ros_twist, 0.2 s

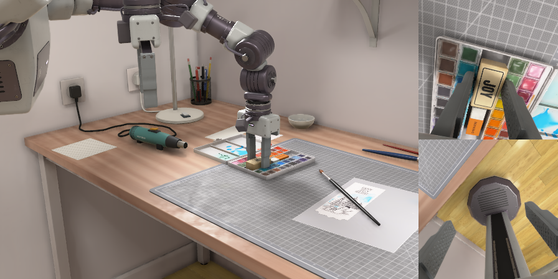R 309 -17 295, 0 0 -100, 0 -100 0, 104. L 594 278 15, 0 -1 -100, -50 87 0, 39. Camera 258 -948 511, 16 93 -32, 98 -18 -3

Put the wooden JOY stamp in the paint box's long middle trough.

right_twist: {linear: {x: 0.000, y: 0.000, z: 0.000}, angular: {x: 0.00, y: 0.00, z: 0.00}}
right_gripper: {position: 0.104}
left_twist: {linear: {x: -0.001, y: 0.000, z: 0.034}, angular: {x: 0.00, y: -0.02, z: 0.00}}
left_gripper: {position: 0.039}
